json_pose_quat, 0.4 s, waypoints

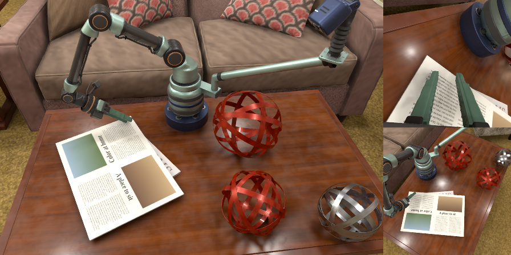R 177 -160 516, -56 51 -65, 6 81 58, 31. Camera 753 572 1314, -59 -43 -69, -58 82 -1
{"arm": {"position": [0.177, -0.160, 0.516], "rotation": [0.289, 0.062, -0.907, -0.299], "gripper": 0.031}}

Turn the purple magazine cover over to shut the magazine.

{"arm": {"position": [0.176, -0.160, 0.514], "rotation": [0.288, 0.061, -0.908, -0.299]}}
